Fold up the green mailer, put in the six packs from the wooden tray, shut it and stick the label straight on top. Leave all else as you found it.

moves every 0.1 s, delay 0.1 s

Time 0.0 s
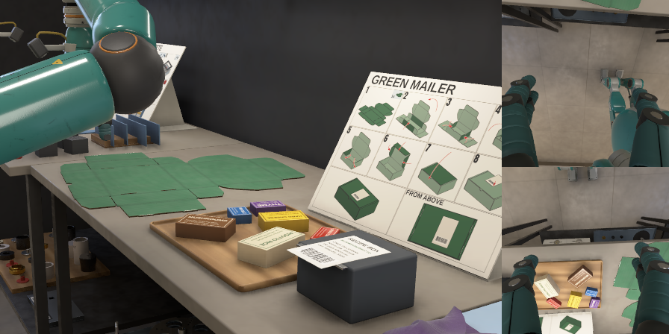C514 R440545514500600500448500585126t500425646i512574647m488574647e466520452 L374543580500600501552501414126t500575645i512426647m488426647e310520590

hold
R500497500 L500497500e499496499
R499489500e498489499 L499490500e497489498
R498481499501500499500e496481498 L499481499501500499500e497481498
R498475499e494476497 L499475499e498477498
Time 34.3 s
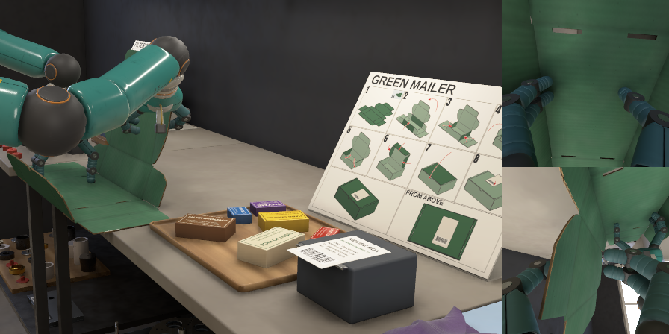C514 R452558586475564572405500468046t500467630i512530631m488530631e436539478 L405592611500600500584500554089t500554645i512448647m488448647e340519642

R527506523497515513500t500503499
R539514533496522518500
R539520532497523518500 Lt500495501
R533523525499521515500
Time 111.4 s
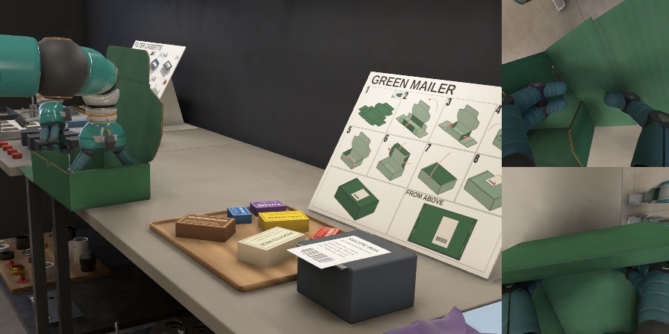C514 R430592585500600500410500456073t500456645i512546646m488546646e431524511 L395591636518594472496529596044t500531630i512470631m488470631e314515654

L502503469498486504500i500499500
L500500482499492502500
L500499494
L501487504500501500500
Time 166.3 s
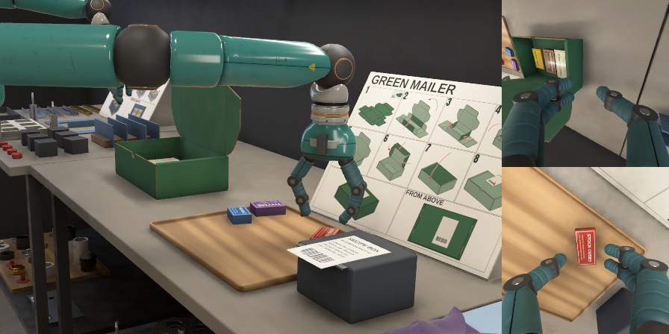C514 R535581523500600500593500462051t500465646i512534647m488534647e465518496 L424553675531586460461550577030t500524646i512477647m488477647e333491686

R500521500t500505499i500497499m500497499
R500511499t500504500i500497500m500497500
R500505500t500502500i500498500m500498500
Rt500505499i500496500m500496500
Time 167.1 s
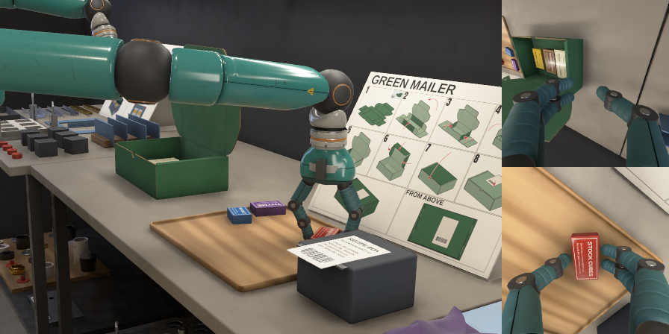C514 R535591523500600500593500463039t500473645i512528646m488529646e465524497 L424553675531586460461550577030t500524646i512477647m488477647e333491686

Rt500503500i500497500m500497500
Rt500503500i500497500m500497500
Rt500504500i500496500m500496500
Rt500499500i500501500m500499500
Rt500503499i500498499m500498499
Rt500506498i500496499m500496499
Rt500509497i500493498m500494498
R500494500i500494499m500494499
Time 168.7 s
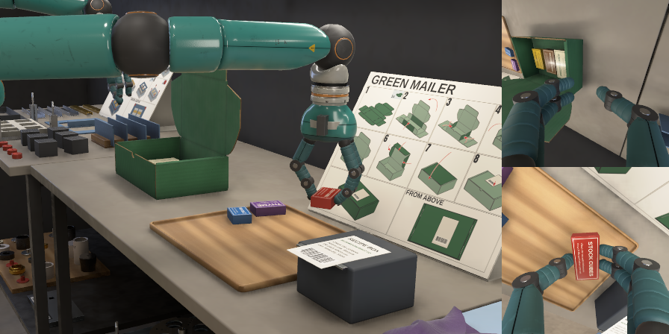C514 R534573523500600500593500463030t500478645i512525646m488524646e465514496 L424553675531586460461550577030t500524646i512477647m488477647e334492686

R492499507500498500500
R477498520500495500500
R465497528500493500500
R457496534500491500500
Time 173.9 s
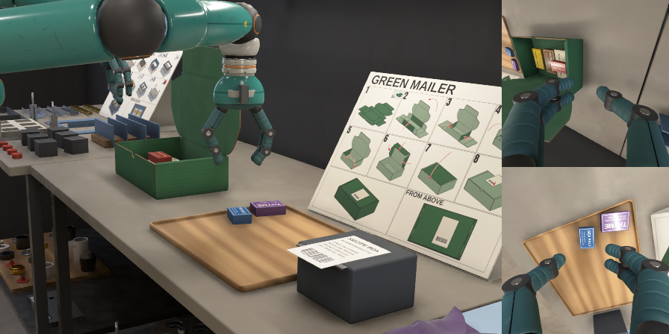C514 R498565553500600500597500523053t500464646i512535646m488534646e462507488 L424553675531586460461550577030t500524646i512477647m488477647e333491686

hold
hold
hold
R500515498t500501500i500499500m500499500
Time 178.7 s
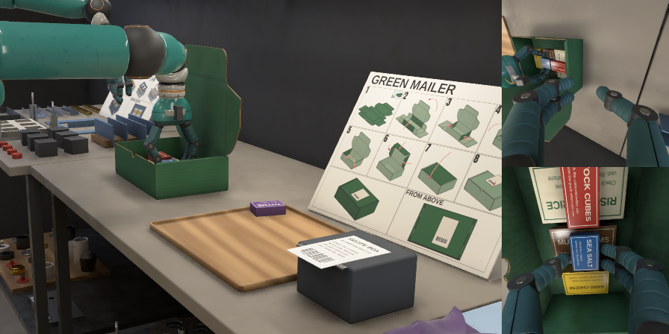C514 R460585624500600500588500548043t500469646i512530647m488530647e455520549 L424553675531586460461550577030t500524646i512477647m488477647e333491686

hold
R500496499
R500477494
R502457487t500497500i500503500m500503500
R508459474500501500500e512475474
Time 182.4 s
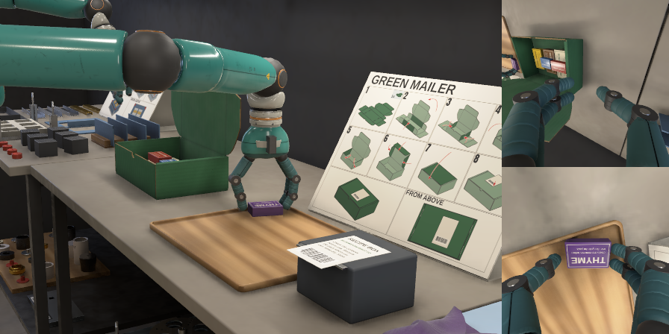C514 R510589564500600500596500528067t500458646i512542647m488541647e466521504 L424553675531586460461550577030t500524646i512477647m488477647e333491686

Rt500501500i500499500m500499500
R501501500t500505500i500496500m500496500
Rt500499500i500499500m500500501
Rt500505500i500495500m500495500
Rt500501500i500495500m500495500
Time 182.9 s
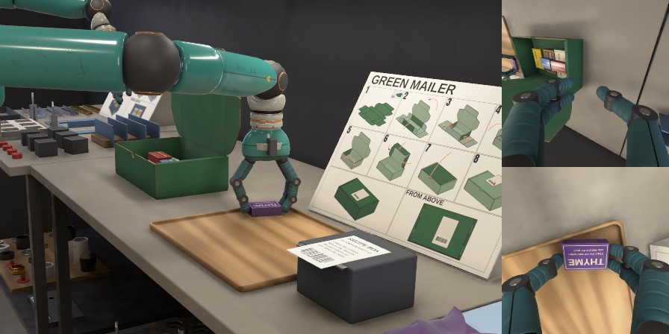C514 R510591564500600500596500528059t500462645i512538647m488537646e466521505 L424553675531586460461550577030t500524646i512477647m488477647e333491686

Rt500499500i500499500m500499500
Rt500504500i500498500m500498500
Rt500508499i500496499m500496499
Rt500511498i500494499m500494499
R500495500
R500484500i500492499m500493499
R500469501t500509499
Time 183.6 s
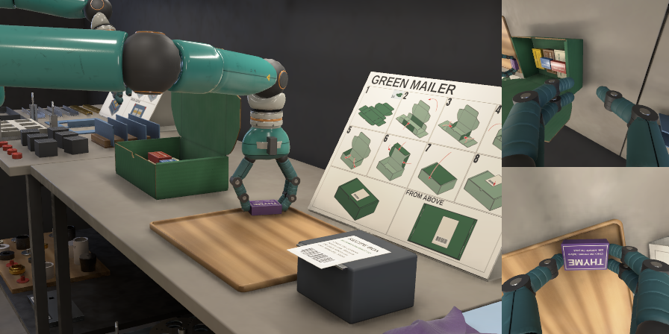C514 R510589563500600500596500528055t500464645i512536647m488536647e466521504 L424553675531586460461550577030t500524646i512477647m488477647e333492686

R500456501
R500461500
R500481500
R500497500
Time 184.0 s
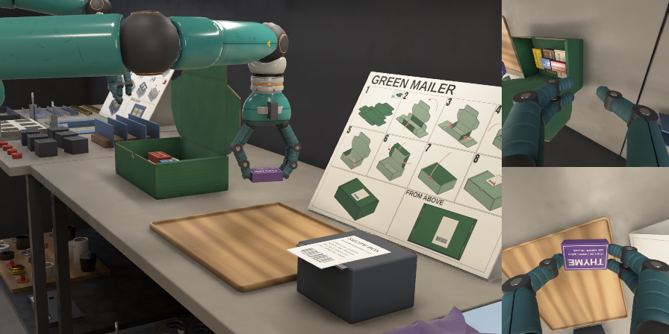C514 R511574564500600500596500528055t500464645i512536647m488536647e466514504 L424553675532586460461550577030t500524646i512477647m488477647e333491686

hold
hold
R473495502500497500500e498491484
R446490504500495500500
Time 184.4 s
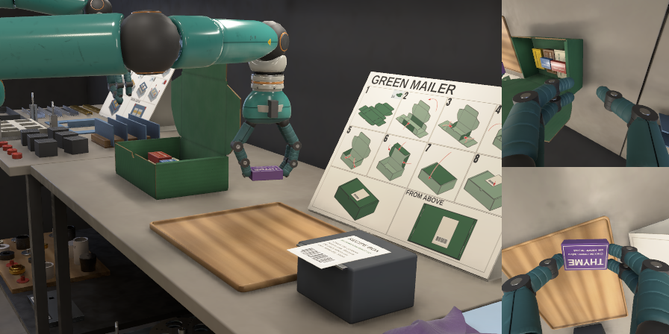C514 R509573564500600500596500528055t500464645i512536647m488536647e466514504 L424553675531586460461550577030t500524646i512477647m488477647e333491686

R440489510500495500500
R445491520500494500500
R454494535500494501500
R462497548500494501500
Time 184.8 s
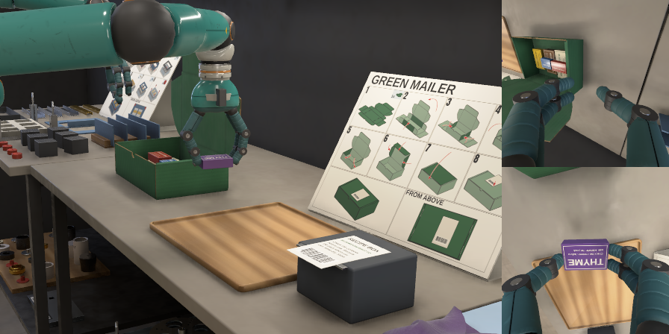C514 R487569569501600500593499536055t500464645i512536647m488536647e465509497 L424553675531586460461550577030t500524646i512477647m488477647e333492686

R468499557500494501500e500500551
R472500560500494501500e496500557
R475503558500494500500e493503556
R479510552500495500500e491508551
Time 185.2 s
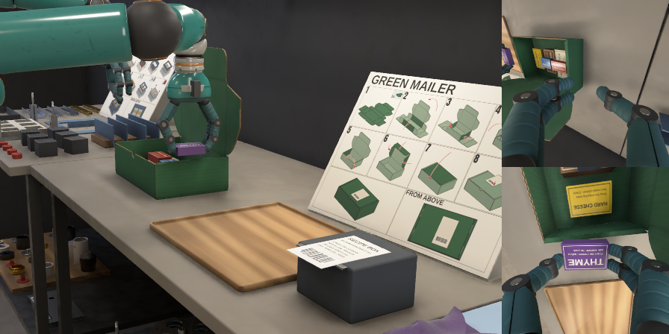C514 R471568596500600500589500545055t500464645i512536647m488536647e465510518 L424553675532586460461550577030t500524646i512477647m488477647e333491686

R489520538e491512536
R498529522
R502534510
R501531503t500507499i500494499m500494499
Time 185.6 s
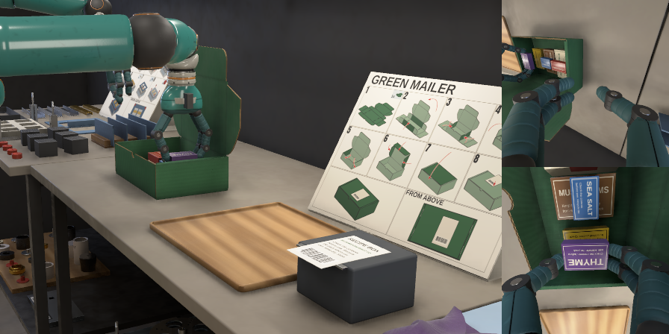C514 R467578610500600499588501548055t500464645i512536647m488536647e461515535 L424553675531586460461550577030t500524646i512477647m488477647e333491686

R501518501t500503500i500498500m500498500
Rt500499500i500501500m500501500
Rt500498500i500502500m500502500
R500501500t500497500i500503500m500503500
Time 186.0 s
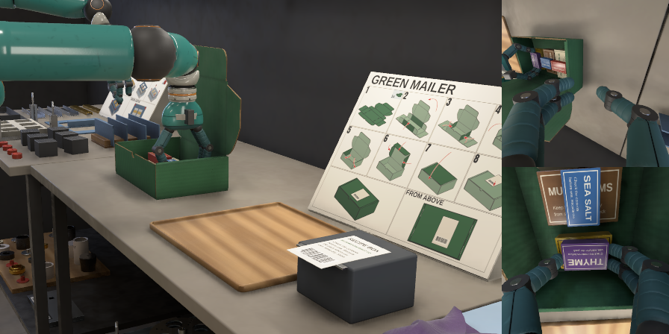C514 R467585611500600500588500548057t500462646i512537647m488536647e461520536 L424553675531586460461550577030t500524646i512477647m488477647e333491686

Rt500496500i500504500m500504500
Rt500495500i500505500m500505500
hold
Ri500502500
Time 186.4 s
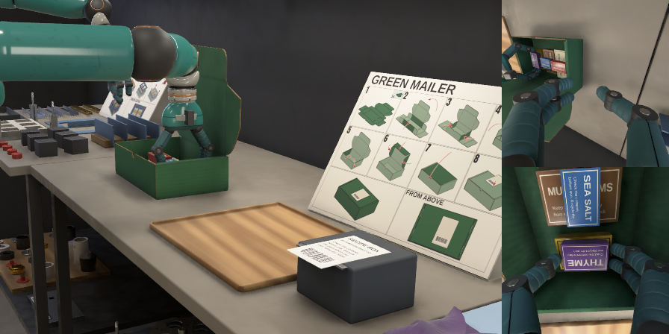C514 R467585611500600500588500548067t500458646i512542647m488541647e461520536 L424553675531586460461550577030t500524646i512477647m488477647e333491686

hold
R500497499
R500478496
R500456491500498500500t500503500i500497500m500497500
R503454482502489500500
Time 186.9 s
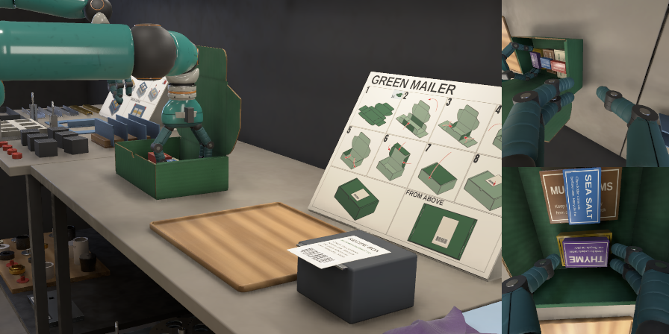C514 R467584610500600500588500548069t500456646i512543647m488542647e461518535 L424553675531586460461550577030t500524646i512477647m488477647e333491686

R507465472503478500500e508480466
R512477463504471500500t500505500i500495500m500495500e509487457
R515484458505468500500t500501500i500499500m500499500e507493450
R516489455505468500500t500505500i500496500m500496500
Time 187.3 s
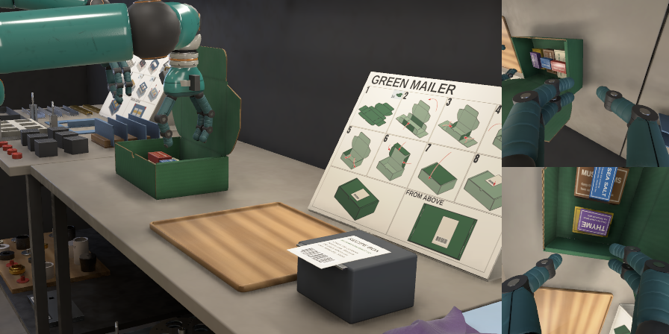C514 R470565598500600505570496571062t500460646i512539647m488539647e464509521 L424553675531586460461550577030t500524646i512477647m488477647e333491686

R517488455505468500500t500506500i500494500m500494500
R516490454504467500500t500501500i500499500m500499500
R516489455504467500500t500504499i500496499m500496499
R516488455504467500500t500507500i500494500m500494500
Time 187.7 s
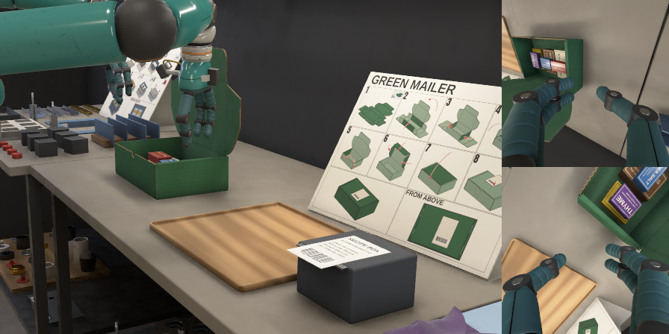C514 R476560581497599511534490594053t500465646i512535647m488535647e465509498 L424553675531586460461550577030t500524646i512477647m488477647e333491686

R516489457504468500500t500505500i500496500m500496500
R510493473503479500500t500504500i500497500m500497500
R504498491t500502500i500498500m500498500
Rt500505500i500495500m500495500
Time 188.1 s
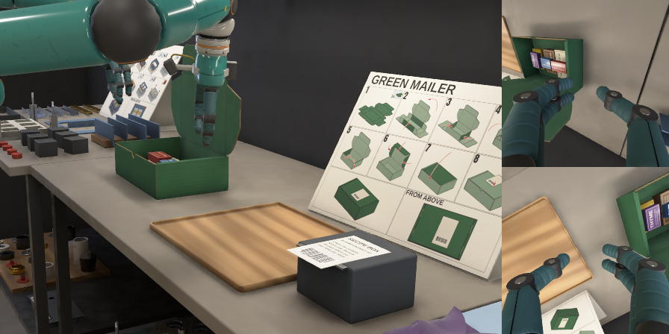C514 R483556562492598515488484598044t500470645i512531646m488530646e461508483 L424553675531586460461550577030t500524646i512477647m488477647e333491686

Rt500505500
R500500500i500495500m500496500
Rt500501500i500499500m500499500
R501499501501497498500t500504499i500497500m500497500 L502498499498498501500
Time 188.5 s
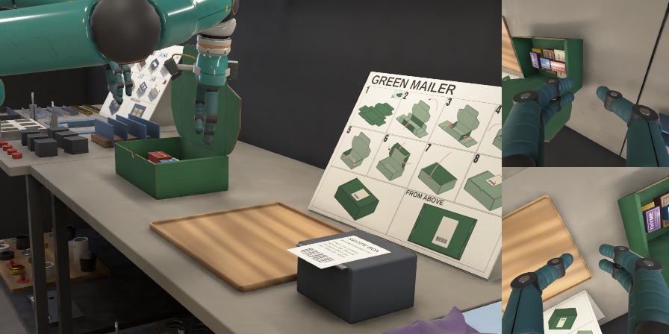C514 R483556562491598515485484598033t500475645i512526646m488526646e461508483 L424553675531586460461550577030t500524646i512477647m488477647e334491686

R505494508504486494500t500502500i500499500m500499500e500496501 L509490498490489506500
R510489515508475490500t500505499i500496499m500497499 L515482497482481511500
R513486518510471488500t500498500i500499500m500499500 L518479496479478513500
R513486518510470487500i500500501m500500501 L519478496479477513500e517511500
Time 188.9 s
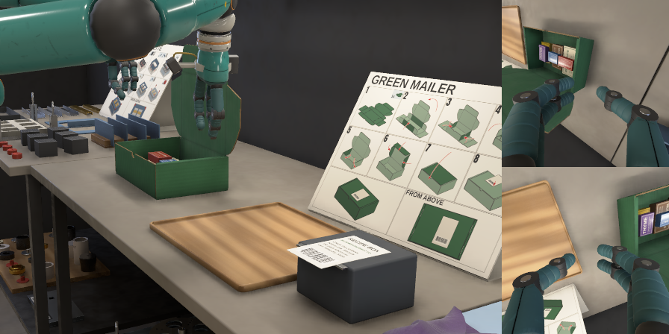C514 R485553565496598520464480591028t500478645i512524646m488524646e461507484 L428549674531583453446556562030t500524646i512477647m488477647e338492685

R512486518509470487500t500496501i500501501m500501501 L518479496479477512500e512516502
R512487518509470487500i500501500 L517480497479477512500e511519503
R512486518510470487500 L518479496479477512500e509518502
R512487518510470487500t500499500i500501500m500501500 L518480496479477513500e507516501
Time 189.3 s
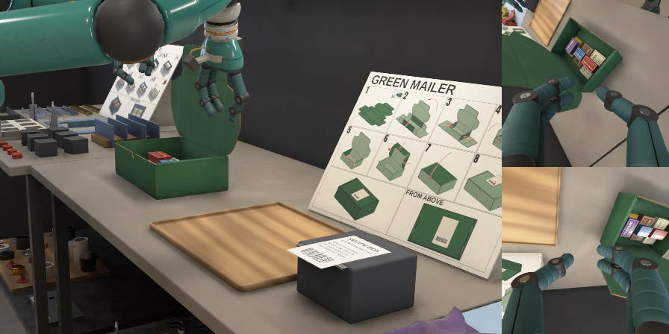C514 R491547573503594534424480562031t500475645i512524647m488524647e462508486 L436539672535571439420556520030t500524646i512477647m488477647e344497686

R513487518510470487500 L518479496478477513500e505515501
R513488517509470487500i500501500 L517480496478476513500e502515502
R512488517510470487500 L517479496479476512500e499514503
R510490517509473489500 L517479495480478512500e499513502
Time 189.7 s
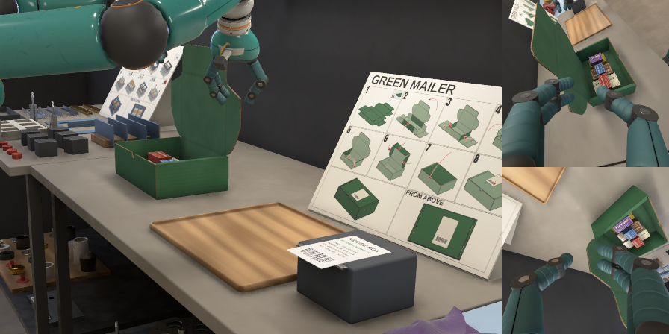C514 R497541581502588548402491519033t500474646i512524647m488525647e463510489 L444529670545557432411538473030t500524646i512477647m488477647e347504686

R506498517505484493500 L518485493482481511500e502513501
R503500518 L520487492486484508500e505510500
R500504517 L521493489492491504500e511508497
R498507515500500500500 L521500486t500499500i500501500m500501500
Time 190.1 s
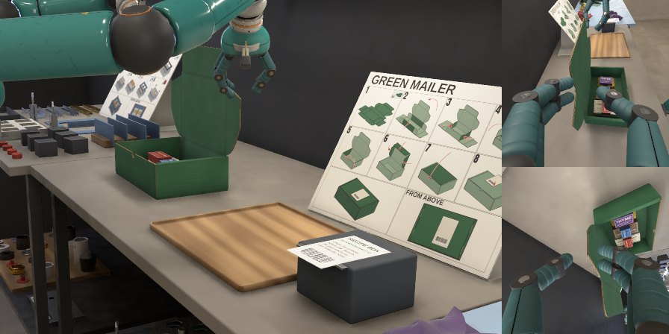C514 R500538589498583555400502493033t500474646i512525647m488525647e465512495 L452521667557547433420513441030t500524646i512477647m488477647e348509687

R500504508 L519505484t500495499i500504499m500504499
L516510483t500496500i500505500m500505500
L514512483t500498500i500502500m500502500
L513511485t500496499i500503499m500503499
